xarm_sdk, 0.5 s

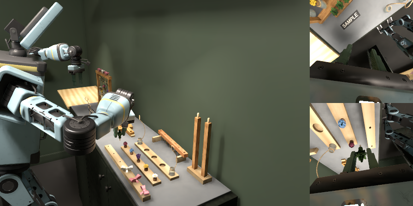R 396 -268 115, 0 34 -94, -100 0 0, 29. L 348 362 234, -1 -1 -100, -76 -65 2, 51. Base. Camera 45 -1235 602, 46 83 -31, 87 -49 1
right.set_servo_cartesian([396.5, -268.4, 115.0, 179.9, 20.1, -89.9])
right.set_gripper_position(226)
left.set_servo_cartesian([348.3, 361.9, 234.3, 178.9, 0.0, -49.7])
left.set_gripper_position(390)
base.move(0.0, 0.0, 0.0)

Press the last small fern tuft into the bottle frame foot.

right.set_servo_cartesian([449.3, -133.5, 116.8, 179.9, 20.5, -89.9])
right.set_gripper_position(8)
left.set_servo_cartesian([348.0, 361.8, 234.6, 179.0, -0.2, -49.7])
